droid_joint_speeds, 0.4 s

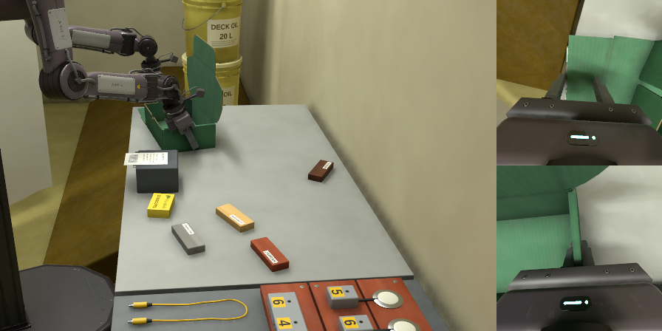R joints 0 14 -29 83 5 -57 34, 485 -150 21, 40 -5 -91, -13 -99 0, 9. L joints 11 3 6 68 -25 -71 10, 518 233 24, 13 -10 -99, -12 -99 8, 55. Torso joints 904. Base. Camera -217 -1753 776, 44 79 -43, 88 -48 3

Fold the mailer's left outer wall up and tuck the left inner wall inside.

[0.00, 0.00, 0.00, 0.00, 0.00, 0.00, 0.00, 0.95, 0.01, 0.00, -0.08, -0.06, 0.06, 0.06, 0.01, 0.50, 0.000, 0.000, 0.000, 0.000]
